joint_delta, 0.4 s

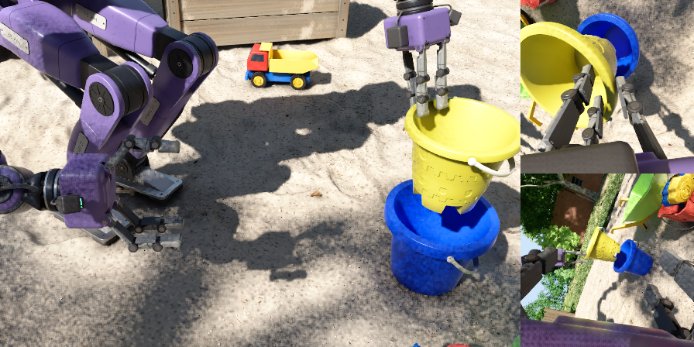R joints 6 39 0 99 -11 39 -63, 471 -263 375, 81 58 -5, 5 -16 -99, 128. L joints 121 74 -103 104 -116 44 136, 703 183 405, 30 -11 -95, -86 41 -32, 27. Torso joints 64. Camera 880 -706 796, -43 71 -55, 85 52 1

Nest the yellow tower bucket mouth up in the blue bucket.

R500500500500500500500501 L484493501499454498520495
